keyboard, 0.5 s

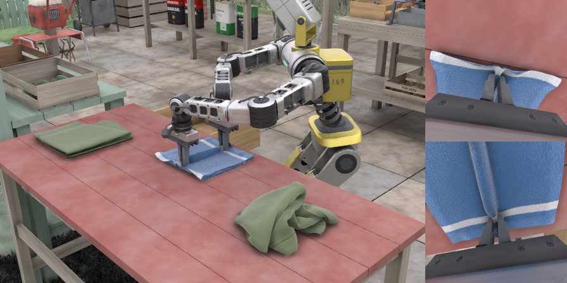R 16 788 1745, 0 100 -1, -65 0 76, 9. L -122 789 1632, 0 100 0, -65 0 76, 9. Base. Camera 1609, -1 40 92, 100 3 0

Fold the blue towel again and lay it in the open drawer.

R> a1 r13 x4 L> r12 x4
